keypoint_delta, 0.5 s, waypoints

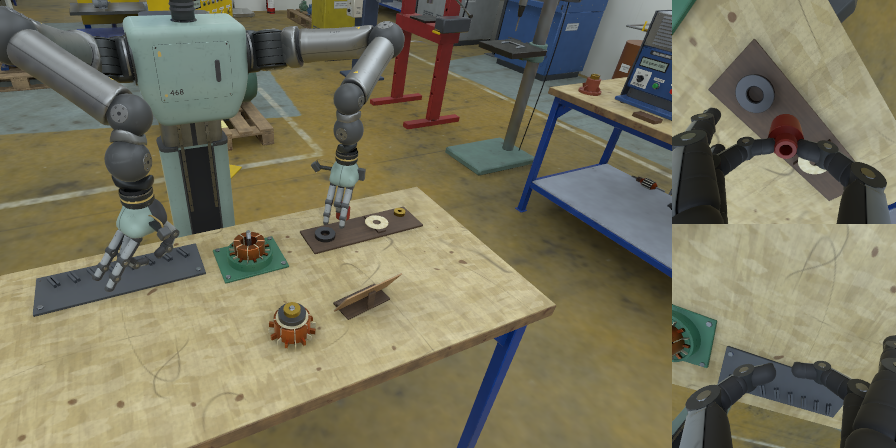R -354 614 715, -1 100 0, -62 0 -78, 15, tips 0 -17 129, 23 103 129, 0 15 130, -23 103 129. L 54 684 1057, 0 100 -2, 34 1 94, 19, tips 0 21 129, 23 -77 145, 0 -15 130, -23 -78 145. Base. Camera 771, 3 57 82, 100 -5 0

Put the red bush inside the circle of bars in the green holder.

R499501499499499500500499500t500500500i500500500m500500500r500500500 L373420428495500486504501513t500494498i500500500m500507496r500500500 B500500500
